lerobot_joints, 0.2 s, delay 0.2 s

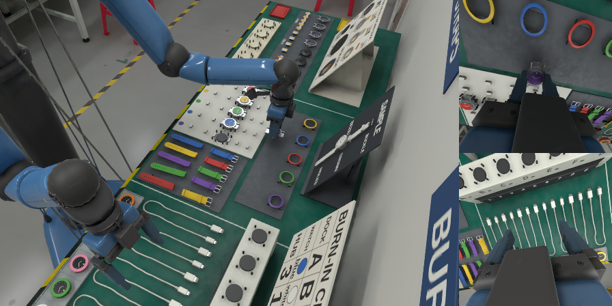R joints 2 10 122 0 -110 0, 528 -227 191, 38 -1 -92, -2 -100 0, 94. L joints 17 27 73 0 -99 -10, 576 365 44, 0 0 -100, 12 -99 0, 33. Torso joints 702. Camera 796 -383 858, -29 56 -78, 88 48 2
{"right_j1.pos": 1.6, "right_j2.pos": 10.4, "right_j3.pos": 122.1, "right_j4.pos": 0.4, "right_j5.pos": -109.9, "right_j6.pos": -0.4, "right_grip.pos": 100, "left_j1.pos": 16.7, "left_j2.pos": 26.9, "left_j3.pos": 72.5, "left_j4.pos": -0.1, "left_j5.pos": -99.2, "left_j6.pos": -9.8, "left_grip.pos": 35, "t1.pos": 701.7}

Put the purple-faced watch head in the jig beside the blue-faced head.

{"right_j1.pos": 1.6, "right_j2.pos": 10.5, "right_j3.pos": 122.1, "right_j4.pos": 0.3, "right_j5.pos": -109.9, "right_j6.pos": -0.4, "right_grip.pos": 100, "left_j1.pos": 14.0, "left_j2.pos": 12.4, "left_j3.pos": 95.6, "left_j4.pos": 0.3, "left_j5.pos": -108.0, "left_j6.pos": -8.6, "left_grip.pos": 24, "t1.pos": 701.7}
